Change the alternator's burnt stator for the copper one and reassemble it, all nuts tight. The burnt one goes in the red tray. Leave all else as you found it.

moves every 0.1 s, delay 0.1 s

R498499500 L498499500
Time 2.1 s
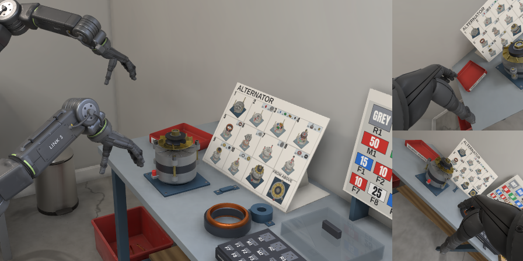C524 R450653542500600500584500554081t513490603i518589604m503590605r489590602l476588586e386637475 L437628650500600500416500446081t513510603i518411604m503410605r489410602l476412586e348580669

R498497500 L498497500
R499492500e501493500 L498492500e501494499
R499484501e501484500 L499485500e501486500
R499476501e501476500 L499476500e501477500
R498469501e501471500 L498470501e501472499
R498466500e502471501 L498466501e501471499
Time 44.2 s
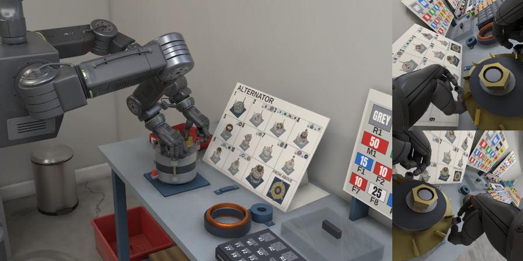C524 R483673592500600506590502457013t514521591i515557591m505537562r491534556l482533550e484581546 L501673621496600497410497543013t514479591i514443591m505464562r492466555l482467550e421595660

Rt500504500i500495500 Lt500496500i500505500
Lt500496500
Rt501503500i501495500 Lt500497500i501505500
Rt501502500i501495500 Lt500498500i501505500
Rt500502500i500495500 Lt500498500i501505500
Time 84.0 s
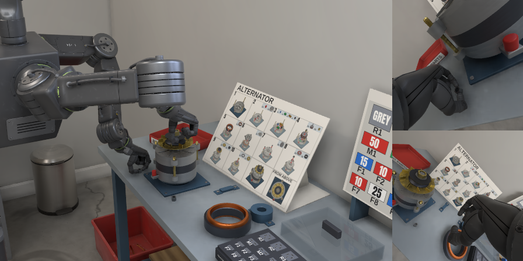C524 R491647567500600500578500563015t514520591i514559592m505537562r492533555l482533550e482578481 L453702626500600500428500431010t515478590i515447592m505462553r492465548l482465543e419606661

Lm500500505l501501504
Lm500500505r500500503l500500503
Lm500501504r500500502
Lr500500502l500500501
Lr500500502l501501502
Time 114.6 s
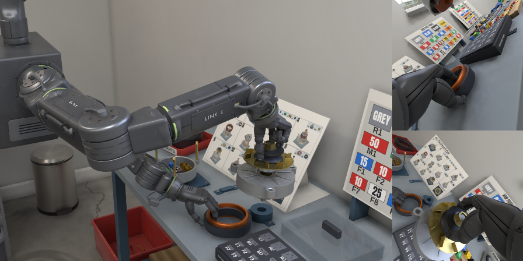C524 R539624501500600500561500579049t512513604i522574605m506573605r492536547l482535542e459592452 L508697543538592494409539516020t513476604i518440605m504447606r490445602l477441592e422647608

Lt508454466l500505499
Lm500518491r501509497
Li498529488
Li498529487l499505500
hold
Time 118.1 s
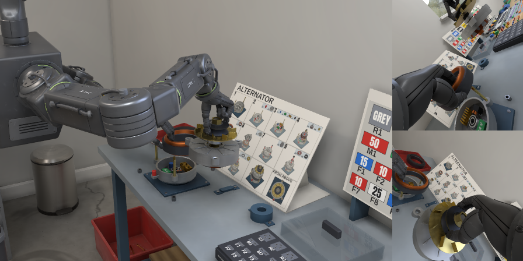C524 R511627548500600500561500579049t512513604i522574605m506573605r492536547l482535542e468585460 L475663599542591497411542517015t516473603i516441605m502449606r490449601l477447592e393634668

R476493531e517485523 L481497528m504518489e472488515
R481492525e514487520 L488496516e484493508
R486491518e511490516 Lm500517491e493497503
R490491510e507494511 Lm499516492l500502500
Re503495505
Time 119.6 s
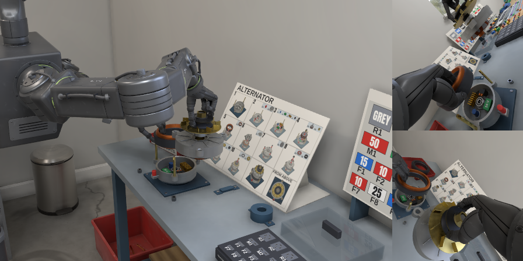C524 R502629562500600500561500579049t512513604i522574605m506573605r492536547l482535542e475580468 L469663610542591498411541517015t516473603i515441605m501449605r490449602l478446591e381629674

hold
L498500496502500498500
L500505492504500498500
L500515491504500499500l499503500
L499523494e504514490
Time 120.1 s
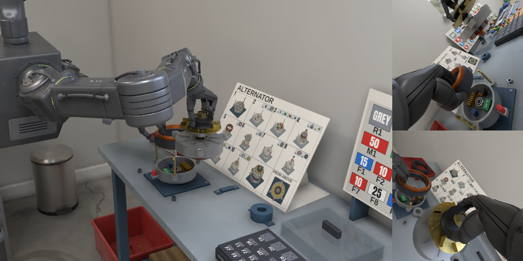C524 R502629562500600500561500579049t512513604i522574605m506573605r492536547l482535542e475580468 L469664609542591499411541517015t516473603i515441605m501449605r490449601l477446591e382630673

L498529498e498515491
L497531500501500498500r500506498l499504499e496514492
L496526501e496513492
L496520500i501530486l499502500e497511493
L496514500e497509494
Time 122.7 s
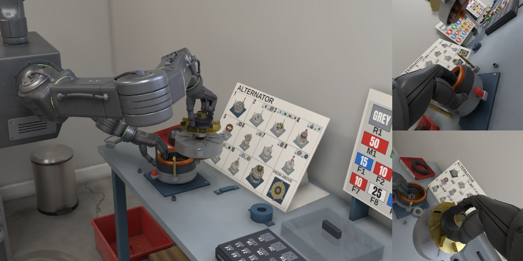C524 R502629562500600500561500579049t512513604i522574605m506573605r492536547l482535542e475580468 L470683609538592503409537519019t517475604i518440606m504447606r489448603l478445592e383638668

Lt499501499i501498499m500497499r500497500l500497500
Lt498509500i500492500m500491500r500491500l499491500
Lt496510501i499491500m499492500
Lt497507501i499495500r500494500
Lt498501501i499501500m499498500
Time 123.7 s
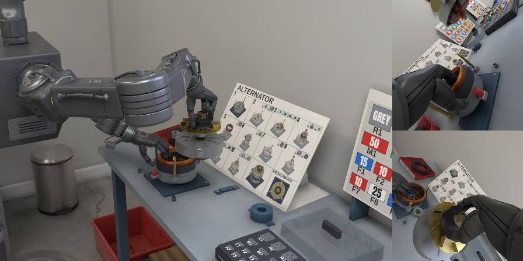C524 R502629562500600500561500579049t512513604i522574605m506573605r492536547l482535542e475580468 L470683609539592503409537519035t513484604i518436605m504437605r489438602l477435592e382638668

L497467500e507484508
L496457501e509479511
L496447501e511474512
R496490503 L493442506499497501500e508471514
R494490509 L488442515498494504500
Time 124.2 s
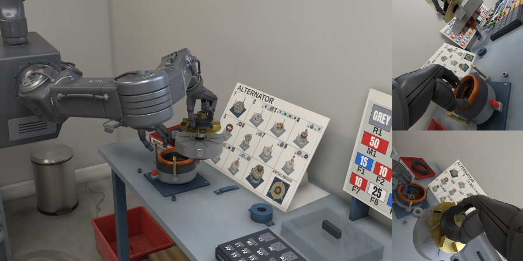C524 R502629562500600500561500579049t512513604i522574605m506573605r492536547l482535542e475580468 L470668609539592503409538519034t513484604i518438605m504437605r489438602l477435592e385632672

R490490517500500499500 L481451526497490507500
R486491526 L476465536497486510500
R482491535501500498500e516485533 L473478543496484512500
R480491541e518484540 L471486546496483513500
R479491544501501498500e518483545 L471489546495482513500
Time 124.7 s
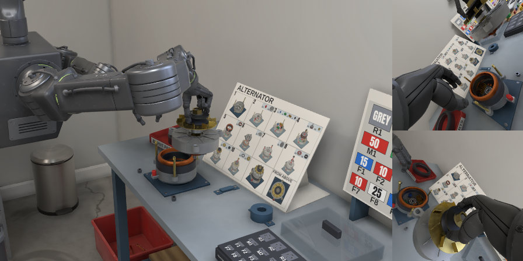C524 R499629570501600500561499579049t512513604i522574605m505573605r492536547l482535542e479577475 L463651621527596504404527502034t513484604i518438605m504437605r489437602l477435592e381620678

R479492545501501498500e517485549 L471490546495482513500
R479492545e514485551 L472491545495482513500
R478492545502500498500e511487554 L473491543496483512500
R478491545502500498500e509489553 L477492537497485510500
R478491545502500497500e506490554 L482493528498489508500
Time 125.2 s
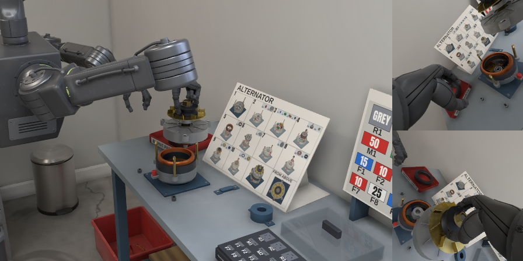C524 R491630590503600501562498579049t512513604i522574605m506573605r492536547l482535542e486572494 L451648640508600502403508476034t513484604i518438605m504437605r489437602l477435592e368610683

R479493545e504492554 L487496518498493506500
R480494544501501498500e502496553 L492497509499496503500
R483500537501501498500e500499547
R486509527e500506538
R491518516e502512525
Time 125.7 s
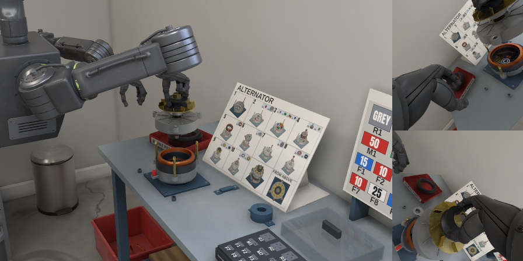C524 R484632608505600501562496578048t512513604i522574605m506573605r492536547l482535542e488570516 L447647646502600500405502468034t513484604i518438605m504437605r489437602l477435592e362606683

R495523506e503516517
R498526499e504518509
R499526496501500499500e503518508
R498522496e502516507
R498516497e501512506
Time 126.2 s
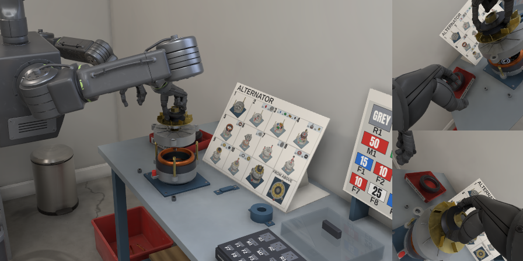C524 R483645611505600502562495578048t513513604i522574605m506573605r492536547l482535542e489577524 L447647646502600500405502468034t513484604i518438605m504437605r489437602l477435592e362606683

R497507498e500507505
Re500503502
Re499498501
hold
hold
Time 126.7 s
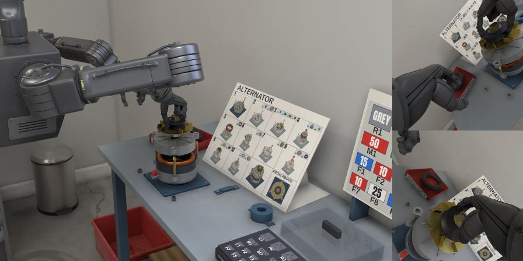C524 R482651612506600502562495578048t513513604i522574605m506573605r492536547l482535542e490581525 L447647646502600500405502468034t513484604i518438605m504437605r489437602l477435592e362606683

hold
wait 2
L499499497
Re500498501 L500499496
Re500498501 L500499495
Re500498501
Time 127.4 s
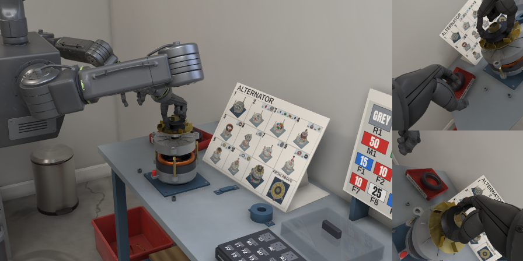C524 R482651611506600502562495578048t513513604i522574605m506573605r492536547l482535542e490581525 L448647646502600500405502468034t513484604i518438605m504437605r489437602l477435592e363607683

Re499497501
Re499497501
Re499497501
Re499497501
Re499497501
Re499497501
R499491497e499497500
R499493497e499498501
R500496496500500498500e499499502
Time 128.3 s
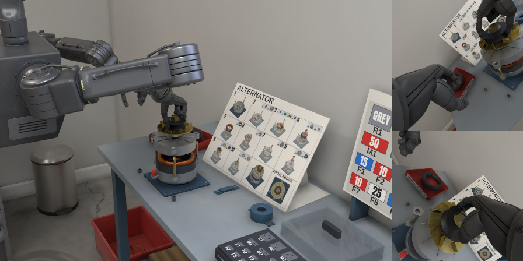C524 R483651611506600502562495578048t513513604i522574605m506573605r492536547l482535542e490581525 L448647646502600500405502468034t513484604i518438605m504437605r489437602l477435592e363607683

R499499496e499502504
R499502497e499504505
R498503498e500501502
R498503498e500501502
R498502498e500501502
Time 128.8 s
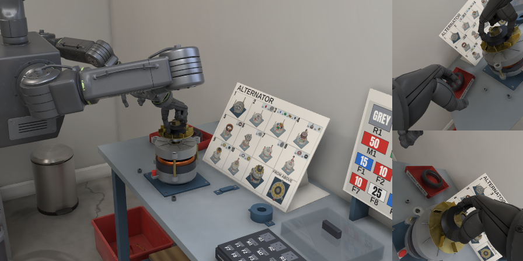C524 R483655611507600501562495578048t513513604i522574605m506573605r492536547l482535542e490583525 L448647646502600500405502468034t513484604i518438605m504437605r489437602l477435592e363607683

R498502498e500503502
R498503498e500504502
R498504498e500505502
R498503498e501505500
R498503498e501505500
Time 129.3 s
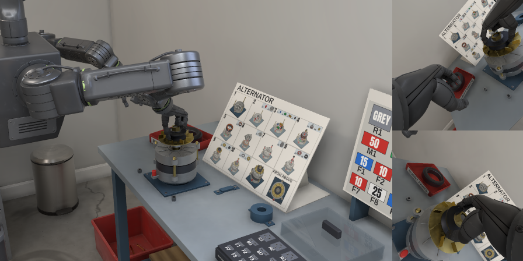C524 R483660611507600501562495578048t513513604i522574605m506573605r492536547l482535542e490586527 L448647646502600500405502468034t513484604i518438605m504437605r489437602l477435592e363607683

R498503498e500503502
R498502498
R498499498
hold
hold
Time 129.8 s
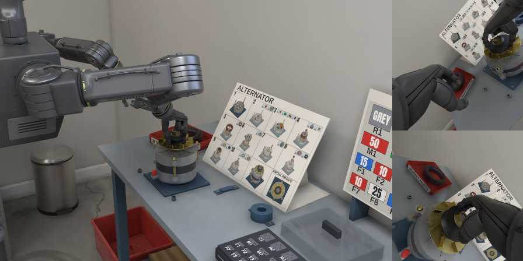C524 R483663611507600502562494578048t513513604i522574605m506573605r492536547l482535542e491588527 L448647646502600500405502468034t513484604i518438605m504437605r489437602l477435592e363607683

hold
R499502498t505547479i496473496m499473492
Rt502522495i498489500m500488498
R499502498t500499500i500500501m500500501
Ri500501500m500501500
Rt500499500i500501500m500502500
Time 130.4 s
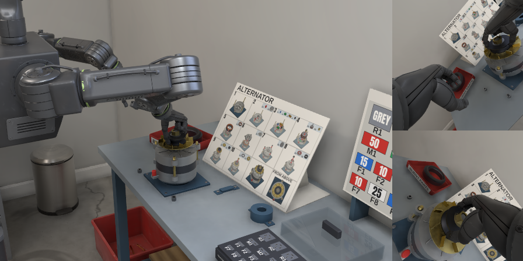C524 R483664611507600502562494578051t512511604i522575605m506574605r492536547l482535542e491589527 L447647645502600500405502468034t513484604i518438605m504437605r489437602l477435592e363607683

Rt500499500i500502500m500502500
Rt500497500i500505500m500504500
Rt501487500i499511500m500510500r500498502l500499501
Rt501480499i498515498m500513500r500499505l500498504
Rt501485499i497516496r500499504l500499503
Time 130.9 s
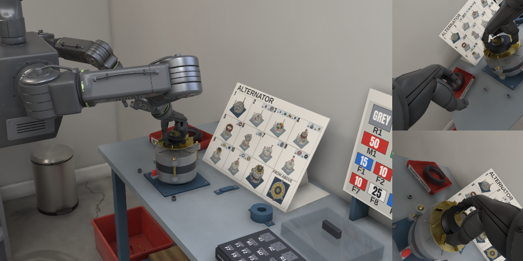C524 R483664611507600502562494578066t513501604i521578607m506582606r492534548l482535543e491589527 L447647645502600500405502468034t513484604i518438605m504437605r489437602l477435592e364607683

Rt500494499i498519493m499507499l501499505
Ri498518493m499502499r500501503
Rt500502501i498516496m500499500r500500503l500499503
R501498500500500501500t500503501i499512497m500497500r500500503
R501497500500500502500i499510498m500496501l500500501
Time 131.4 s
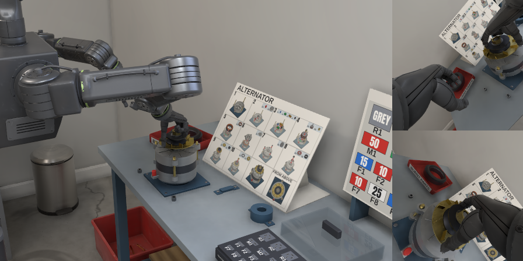C524 R482664610507600501562495578081t512492604i518582605m505590605r492534554l482533549e491589527 L448647645502600500405502468034t513484604i518438605m504437605r489437602l477435592e364607683

R502496500500500503500i500512496m500495500
R502496499500500503500i500510497r500500501
R502495499501500503500i501510498
R502494499501500504500i501508499
R502494499i501507499
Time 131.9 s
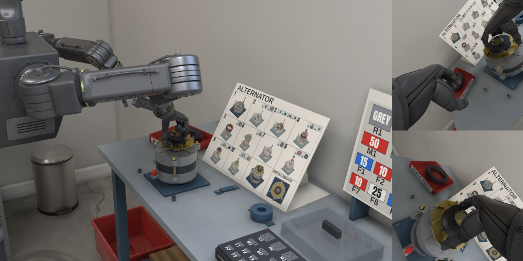C524 R483663610502600500562498579076t513494604i519581606m505585605r492534555l482533550e491588527 L448647645502600500405502468034t513484604i518438605m504437605r489437602l477435592e364607683

Ri501509497
R501491499
R501484499i500508498
R500472499i500506499
R500464497500501500500i500502500e497475494
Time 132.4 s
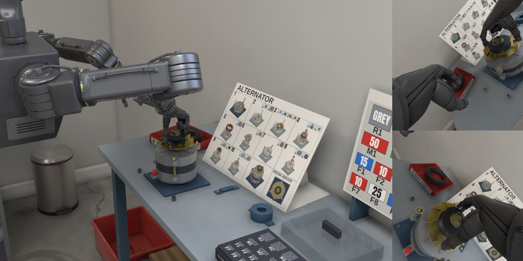C524 R483660610500600501562499579080t513494604i520588604m505585605r492534555l482533550e491586525 L448647645502600500405502468034t513484604i518438605m504437605r489437602l477435592e364607683

R501460485500503500500i500500501
R503464468500505500500i500499501
R505475450500507500500i500497501
R507486438500508500500i500496501e496492443
R508495432499509500500
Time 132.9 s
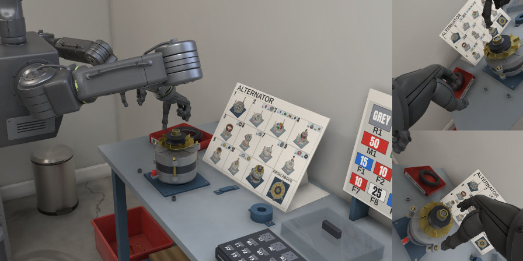C524 R484646600500600501566499575079t513494604i519586605m505585605r492534555l482533550e490577515 L447647646502600500405502468034t513484604i518438605m504437605r489437602l477435592e364607683

R508498431499510500500
R507499434499510501500
R506499437499509501500
R505500448499508500500e482508447
R503500460499506500500e484506460
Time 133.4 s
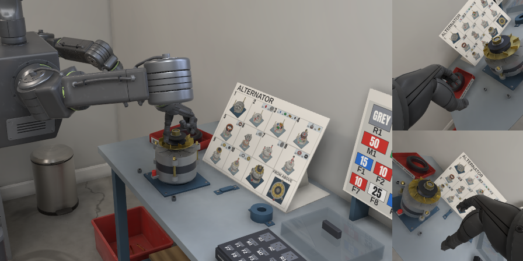C524 R488645574500600501575499566078t513494604i519585605m505585605r492534555l482533550e486579488 L448647645502600500405502468034t513484604i518438605m504437605r489437602l477435592e364607683

R501500475e489503477
hold
hold
hold
hold
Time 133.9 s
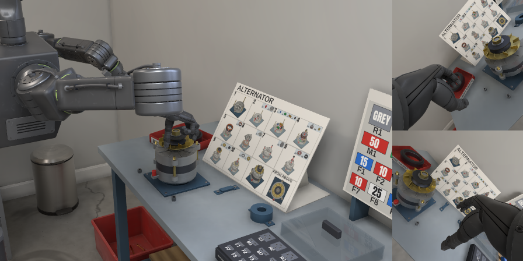C524 R489645565500600500578500563078t513494604i519585605m505585605r492534555l482533550e481581478 L448647645502600500405502468034t513484604i518438605m504437605r489437602l477435592e364607683

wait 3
R501500499
R502500498
hold
R500500499
hold
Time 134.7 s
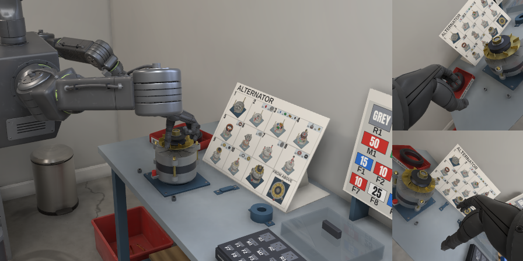C524 R489645565500600500578500562078t513494604i519585605m505585605r492534555l482533550e481581477 L448647645502600500405502468034t513484604i518438605m504437605r489437602l477435592e364607683

hold
Li500499500
Lt499504501i499494501m500507497r500502499l500501500
Lt500513501i498484501m500518485r501516491l502510498
Lt500521500i496478499m501525468r502528474l504524489
Lt500521498i496481497m501516468r502524461l505531470
Lm501507477r502512467l503520465
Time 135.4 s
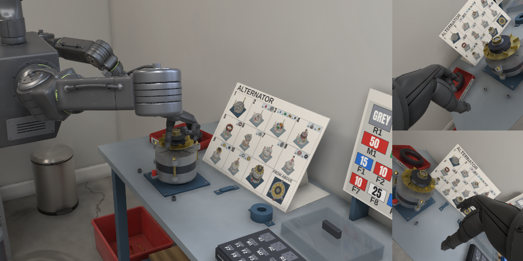C524 R489645565500600500578500562078t513494604i519585605m505585605r492534555l482533550e481581477 L448647645502600500405502468045t513497606i515422606m504457588r490455590l479448588e364607683

Lm501501489r501501481l500507473
Lm500501494l500500487
Lr500499497l501499495
Lm500500498l501499498
Rt500499500i499501500m500493500
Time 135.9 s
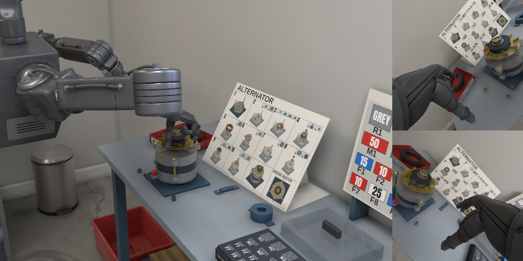C524 R489645565500600500578500562078t513494604i519585605m505585605r492534555l482533550e481581477 L448647645502600500405502468060t512510603i513411604m505464563r492466556l482467550e364607683

Rt500498499i497502499m499476494
Rt500497499i495503499m499459477
Rt500496499i495503499m500463465
Ri496502499m501479466
hold
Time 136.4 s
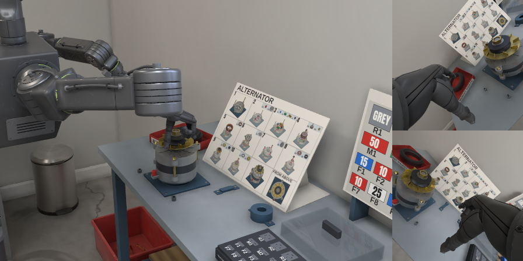C524 R489645565500600500578500562062t513490603i514589604m504540576r492534555l482533550e481581477 L448647645502600500405502468061t512510603i513411604m505463562r492466555l482467550e364607683

hold
hold
R498504503501503500500t500501500i500499500m500500499 L501502500500503500500t500496501i500503501
R496510507501506500500t500506501i500494500 L504505499500507500500t501491500i500511498
R494519513500512500500t500509499i500489493 L508509499500512500500t500488496i500517490
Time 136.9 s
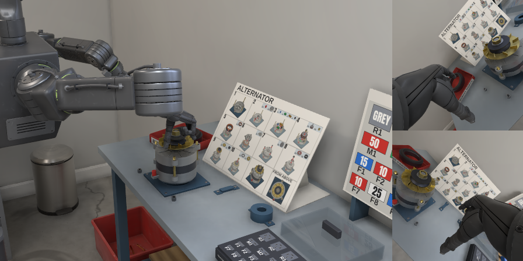C524 R489646566500600501579500561058t513490603i513585605m505537563r492534555l482533550e481581478 L448647645502600500405502469057t512508604i513413604m505463562r492466555l482467550e364607683

R492527518500516500500t500512494i500489490 L511512500500516500500t500487488i500515487
R490534522500520500500t500513488i500490487 L513515500500520500500t500489487i500510490
R489540525500521500500t500511488i501490492e521513566 L514516500500522500500t501490491i501510496
R489547524500521500500t501511492i501490496e517516570 L515517499500522500500t501489496i501509499
R490553521500518500500t501510497i501491499e511519569 L515517499500522500500t501490499i501505500
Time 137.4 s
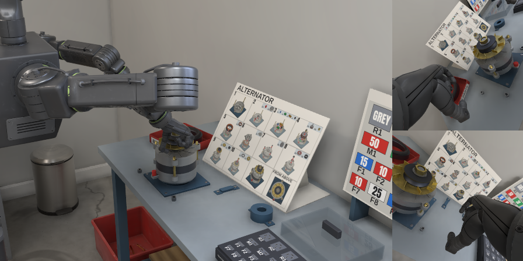C524 R486659574500600500592500540030t513509592i513566592m505537563r492534555l482533550e489585495 L453653645501600500400501494026t513488591i513436591m505463562r492466555l482467550e364608683

R492558515500514499500e506526559 L515517499500522500500t500496499i500503500
R494560510500510499500t500503500e502532546 L515517498500523500500e508504500
R497559505e500537532 L516517498501523500500t500501500e516503499
R498556502e498537521 L516519498501523500500t500499500
R499545500501501500500t500502500 L516526498501523500500t500501500i500501500
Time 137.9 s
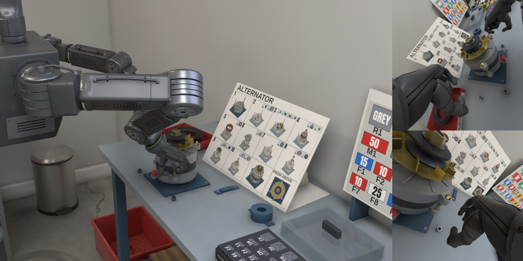C524 R484683580500600500597500524018t514517591i514559591m505537563r492534555l482533550e492595518 L460661645500600500404500526018t514482590i514441591m505463562r492466555l482467550e369610683

R499532499t500502499i500497499e497527504 L515535498500522500500t500495499i501506498m500500499r500500499l500500499
R499518498t501509497i502490496m500500498r500500498l500500499e498517499 L512547498500518500500t500498500i500501500m500501500r499500500l500501500
Rt500501500i500499500m500499500r500499500l501500500e499510497 L508556499500513500500t501495499i501503499m500500499l500500499
R499502499t500499501i499504502l500500501 L504559499t500501501i499497501m500500501r500500501l500500501
Rm500500501r500500501l500500501 L501557499
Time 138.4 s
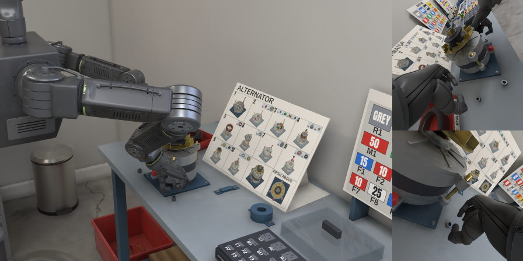C524 R484694580500600501597500523011t514522590i515554590m505536562r492534555l482533549e491606521 L465678645499600500414500551012t514478590i515444591m505464562r491466555l482467549e377616680

L500545499
L499533499i500499500
L499518499
hold
hold
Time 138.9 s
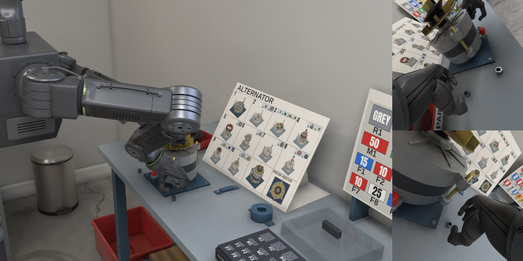C524 R484694580500600501597500523015t514520591i514559592m505537563r492534555l482533550e491606521 L466694645500600500415500552015t514480591i514441591m505464563r492466556l482467551e380624677

hold
hold
hold
L500500499
L501500500
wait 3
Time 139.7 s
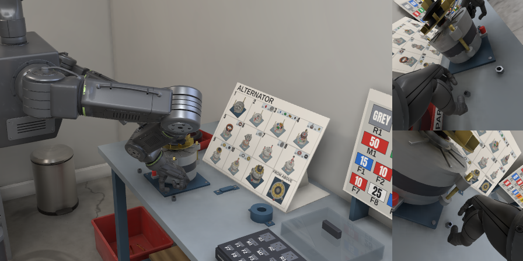C524 R484694580500600501597500523015t514520591i514559592m505537563r492534555l482533550e491606521 L466694645500600500415500552015t514480591i514441591m505464563r492466556l482467551e380624677

hold
R499504499 L498508499
R499510499499499500500 L497516499
R499516499 L497522498
R499518499 L498520499
R499516499 L499513499500499499500
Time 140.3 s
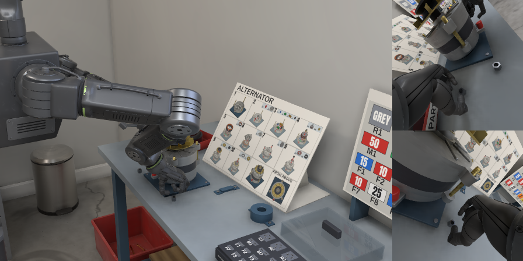C524 R484698580500600500597500524015t514520591i514559592m505537563r492534555l482533550e491608521 L466700645500600500414500552015t514480591i514441591m505464563r492466556l482467551e381626676

R499513499
R499508499 L499502499
R499504499
hold
R499500499t501503500i501497500 L499499499t500497499i500503500
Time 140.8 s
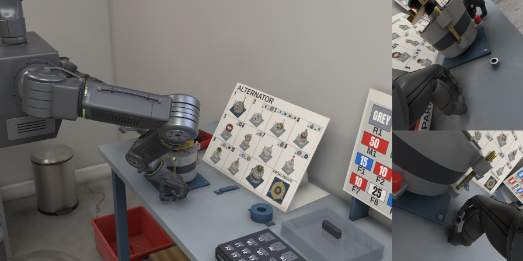C524 R483702580500600500597500524015t514520591i514559592m505537563r492534555l482533550e490612522 L465702645500600500414501551015t514480591i514441591m505464563r492466556l482467551e381628675

Rt501505500i501495500 Lt501495499i501505500
Ri501495500 Lt501495500
Ri500495500 Li501505500
Ri500495500 Li500505500
Rt500502500i501495500 Lt500498500i500505500
Rt500502500i501494500 Lt500498500i500505500
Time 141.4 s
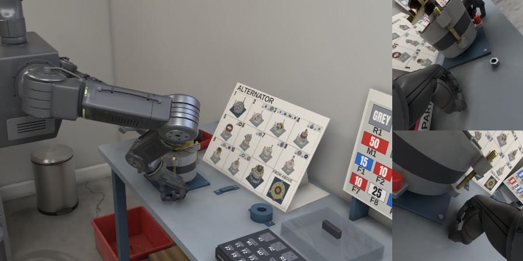C524 R483702580500600500597500524007t515525591i515552592m505537563r492534555l482533550e490612522 L465702645500600500414500551006t515475591i515448592m505464563r492466556l482467551e381628675

Rt500503500i501494500 Lt500497500i501505500
Rt500500499i500498499 Lt500500499i500501499m500500499r500500499l500500499
Rt500503498i500497497m500500498r500500498l500500498 Lt500497498i500503498m500500498r500500498l500500498
Rt501507496i501495495m500500497l501500498 Lt501494496i501505496m500500497r500500497l501500498
Rr500500497 Lm500500497l501500498
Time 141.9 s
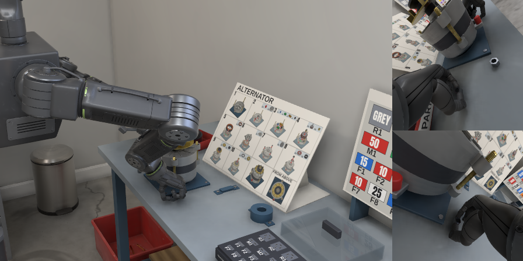C524 R483702580500600500597500524004t515525591i515548592m505537562r492534555l482533550e490612522 L465702645500600500414500551004t515474591i515451592m505463562r492466555l482467550e381628675

Rt500507497i501493497m500500497l501500498 Lt500493498i501507497m500500497r500500498l501500498
Rt500507498r500500498 Lt500493498m500500497r500500498
Rm500500497r500500498l500500498 Lr500500498l500500498
Rr500500498l500500498 Lm500500497r500500498l500500498
hold
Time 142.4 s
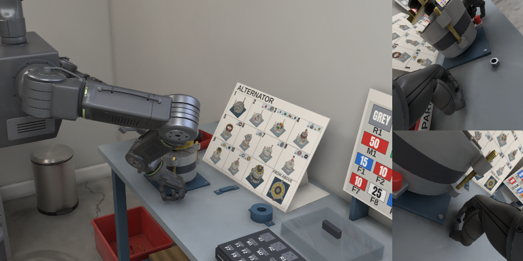C524 R483702580500600500597500524003t514527590i515548592m506537557r492534551l483533546e490612522 L465702645500600500414500551003t515473590i515452592m505463557r492466551l483467546e381628675

Rt501507497m500500498r500500498l500500498 Lm500500498r500500498l500499498
Lm500500498r500500498
hold
Rm500501498r500501499l500501499
Lm500499499r500499499l500499499
hold
Rr499501499l500501499
hold
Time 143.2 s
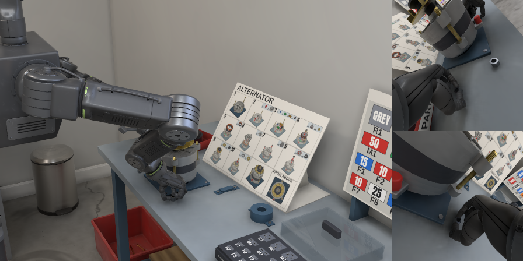C524 R483702580500600500597500524004t515527590i515548592m506538553r492535548l482534543e490612522 L465702645500600500414500551004t515473590i515452592m505462553r492465548l482465543e381628675

R500496499 L500496499r499499499
R500489499e502491499 L500489499501500501500
R500477499e504482496 L500476499
R499462499e505474494 L500461499
R499449500e506466489 L502448498500502500500
R499438501500501500500e505458490 L507439497500504500500
